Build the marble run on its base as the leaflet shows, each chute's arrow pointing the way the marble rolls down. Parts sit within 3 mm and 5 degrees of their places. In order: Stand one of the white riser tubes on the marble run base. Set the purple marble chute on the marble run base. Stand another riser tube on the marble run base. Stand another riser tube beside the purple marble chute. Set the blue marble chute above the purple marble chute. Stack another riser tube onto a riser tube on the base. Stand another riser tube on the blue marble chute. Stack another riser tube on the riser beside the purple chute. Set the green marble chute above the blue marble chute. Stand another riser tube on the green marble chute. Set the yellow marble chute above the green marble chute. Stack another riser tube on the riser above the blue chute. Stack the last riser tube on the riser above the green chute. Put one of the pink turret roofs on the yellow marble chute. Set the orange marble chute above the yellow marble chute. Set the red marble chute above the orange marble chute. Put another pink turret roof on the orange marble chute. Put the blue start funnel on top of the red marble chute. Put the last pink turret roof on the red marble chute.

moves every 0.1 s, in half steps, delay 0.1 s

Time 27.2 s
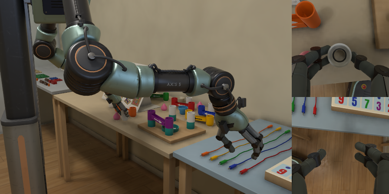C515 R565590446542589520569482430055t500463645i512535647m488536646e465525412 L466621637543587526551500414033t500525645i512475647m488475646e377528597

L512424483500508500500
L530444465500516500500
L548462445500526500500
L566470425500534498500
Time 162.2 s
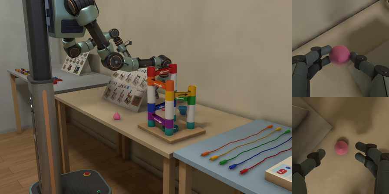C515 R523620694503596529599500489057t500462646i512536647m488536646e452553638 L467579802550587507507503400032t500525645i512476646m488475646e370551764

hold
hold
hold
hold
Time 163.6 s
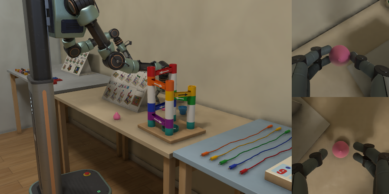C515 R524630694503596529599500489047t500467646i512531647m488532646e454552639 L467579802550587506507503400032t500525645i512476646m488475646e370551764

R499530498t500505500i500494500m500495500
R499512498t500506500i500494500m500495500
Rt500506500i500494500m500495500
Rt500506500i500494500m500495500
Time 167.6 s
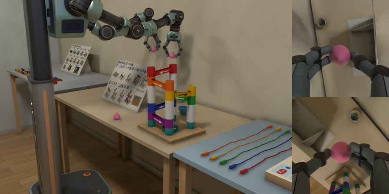C515 R537556716492599510599509494032t500475645i512525647m488524646e478515664 L508551755514596475412500452032t500525645i512476646m488475646e431524742

B501484474
B502475459
B502467447
B502461437
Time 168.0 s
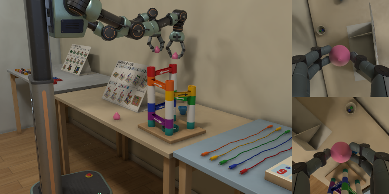C515 R544556697493599510599508485032t500475645i512525647m488524646e482515646 L519551739512595473408500460032t500525645i512476646m488475646e444523728

B501457430
B501453423
B501452422
B501452421
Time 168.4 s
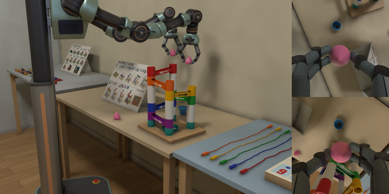C515 R557557645495599512593509465032t500475645i512525647m488524646e485516607 L541551691506596471402500480032t500525645i512476646m488475646e465524695

B501455426
B502457429
B502463440
B502469449
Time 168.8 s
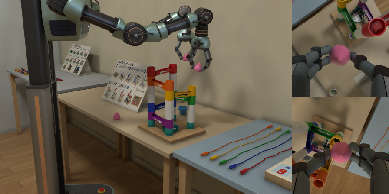C515 R557557591498599513584509447032t500475645i512525647m488524646e480516571 L551551639500596471400500500032t500525645i512476646m488475646e478524662

B501477461
B501485475
B500494489
hold
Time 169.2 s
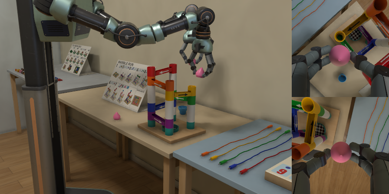C515 R554556565499599513578509438032t500475645i512525647m488524646e476516557 L552551614497596472401500510032t500525645i512476646m488475646e481524647

hold
hold
hold
hold
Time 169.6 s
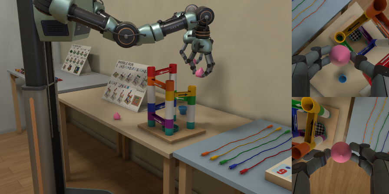C515 R554556567499599512578508438032t500475645i512525647m488524646e476515558 L552551616497596471401500510032t500525645i512476646m488475646e481524648

hold
hold
hold
L495514491
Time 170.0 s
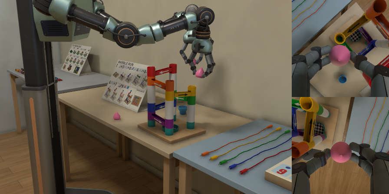C515 R554556566499599513578509438032t500475645i512525647m488524646e476515558 L552551615497596471401500510032t500525645i512476646m488475646e481523648

L494534477
L492558458
L492572452
L492580465
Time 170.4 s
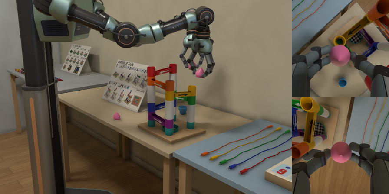C515 R554556567499599513578509438032t500475645i512525647m488524646e476515558 L552560609497596471401500510032t500525645i512476646m488475646e478525644

L496576487
L497558499
L498538501
L496524501
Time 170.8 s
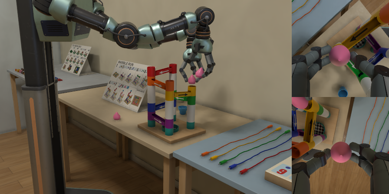C515 R554556566499599513578509438032t500475645i512525647m488524646e476515558 L552574606497596471401500510032t500525645i512476646m488475646e477528644

Rm500490497 L496518501
L496508501
hold
hold
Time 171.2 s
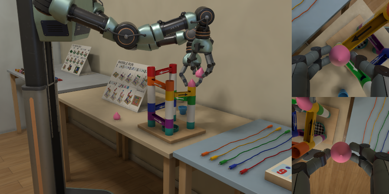C515 R554556566499599513578509438032t500475645i512525647m488524646e476515558 L551577606497596471401500510032t500525645i512476646m488475646e476528644

L498498501t500494498i500506498m500504499
L498496501t500501500i500501500m500501500
Lt500502500i500498500m500498500
L496492501t500502500i500497500m500497500
L496482501t500503500i500496500m500496500
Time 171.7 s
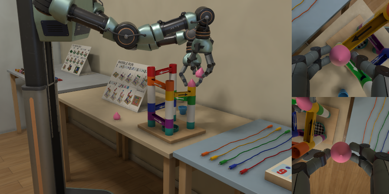C515 R554556566499599513578509438032t500475645i512525647m488524646e476515558 L551577606497596471401500510037t500527645i512474646m488474646e476528644

L496468501t500508500i500492500m500492500
L499446503499498498500t500516500i500485500m500484500
L503432508499496496500t500518500i500483500m500483500
L515440520497490492500t500513500
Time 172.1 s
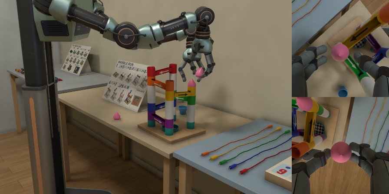C515 R554556566499599513578509438032t500475645i512525647m488524646e476515558 L552567606499596471400502509063t500541646i512461647m488460646e477528644

L528462539496482487500i500492500m500493500
L546480567491470480500
L556490591488460470500
L558488603487456467500
